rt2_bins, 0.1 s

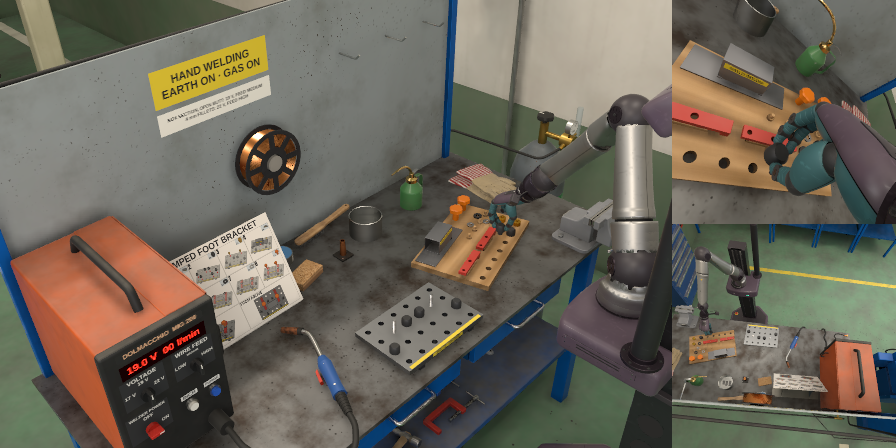R 534 -162 117, 0 0 -100, 100 0 0, 19, tips 15 30 124, 25 66 125, 5 63 124, -10 43 56, -22 42 51. Base. Camera -436 1335 1332, 63 -54 -57, -67 -74 -5

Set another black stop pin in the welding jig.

0 124 146 128 128 128 128 242 128 128 128 128 128 128 128 128 128 128 128 128 128 128 128 128 128 128
